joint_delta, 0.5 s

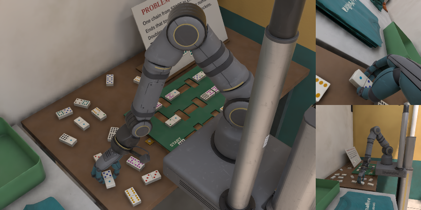R joints -28 32 15 134 -25 -20 -1, 293 293 35, 0 0 -100, 41 91 0, 22, tips 13 22 104, 18 57 105, 3 57 105. Torso joints 585. Base. Camera -298 670 1017, 51 -50 -70, -70 -71 0

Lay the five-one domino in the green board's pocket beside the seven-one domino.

R849429622548130533698485t501515496i500489497m500494498 B500500500
